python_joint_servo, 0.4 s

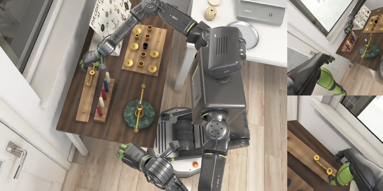R joints 97 38 -122 83 63 -39 66, 614 -223 99, -1 3 -100, 100 0 -1, 51, tips 15 14 124, 23 79 125, 6 80 125, -10 40 66, -21 39 60. L joints 73 79 -29 115 108 -93 0, 361 324 400, 0 0 -100, -77 64 0, 96, tips 15 12 123, 21 -106 124, 4 -106 125, -13 -107 122, -28 -104 102. Torso joints 406. Base. Camera 382 533 1448, -4 -41 -91, -100 -1 5
right.servo_j([1.685, 0.671, -2.122, 1.454, 1.091, -0.689, 1.145])
right.gripper.move(0.051)
right.move_thumb(0.015, 0.014, 0.124)
right.move_index(0.023, 0.079, 0.125)
right.move_middle(0.006, 0.080, 0.125)
right.move_ring(-0.010, 0.040, 0.066)
right.move_little(-0.021, 0.039, 0.060)
left.servo_j([1.269, 1.386, -0.508, 2.004, 1.887, -1.631, 0.005])
left.gripper.move(0.096)
left.move_thumb(0.015, 0.012, 0.123)
left.move_index(0.021, -0.106, 0.124)
left.move_middle(0.004, -0.106, 0.125)
left.move_ring(-0.013, -0.107, 0.122)
left.move_little(-0.028, -0.104, 0.102)
torso.move(0.406)
base.move(0.000, 0.000, 0.000)

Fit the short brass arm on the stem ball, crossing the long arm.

right.servo_j([1.603, 0.642, -2.128, 1.378, 0.988, -0.684, 1.251])
right.move_little(-0.021, 0.039, 0.059)
left.servo_j([1.272, 1.383, -0.505, 2.002, 1.888, -1.637, 0.007])
torso.move(0.404)
